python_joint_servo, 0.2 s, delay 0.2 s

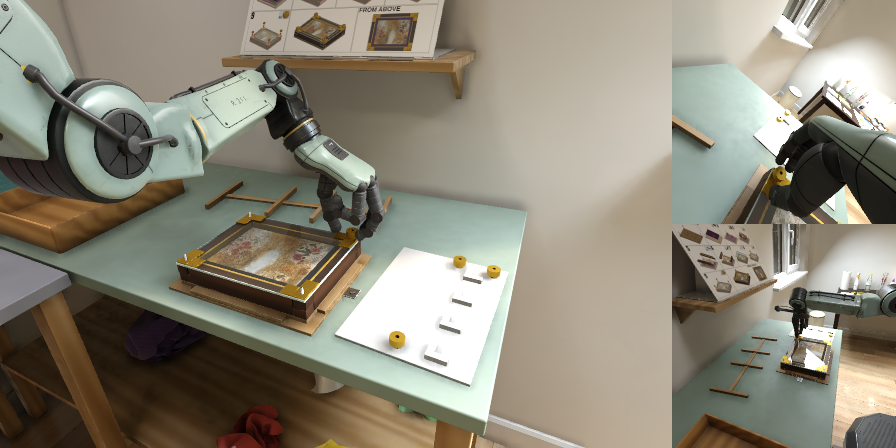R joints -33 29 65 -37 -95 89, 641 216 76, -1 0 -100, 50 -86 0, 30, tips 19 31 148, 31 81 150, 8 80 150, -13 48 80. Torso joints 740. Base. Camera 242 -281 411, 53 71 -46, 79 -61 -3
arm.servo_j([-0.573, 0.515, 1.126, -0.646, -1.659, 1.560])
arm.gripper.move(0.030)
arm.move_thumb(0.019, 0.031, 0.148)
arm.move_index(0.031, 0.081, 0.150)
arm.move_middle(0.008, 0.080, 0.150)
arm.move_ring(-0.013, 0.048, 0.080)
torso.move(0.740)
base.move(0.000, 0.000, 0.000)

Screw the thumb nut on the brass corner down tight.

arm.servo_j([-0.523, 0.331, 1.419, -0.546, -1.401, 1.010])
arm.move_middle(0.008, 0.081, 0.150)
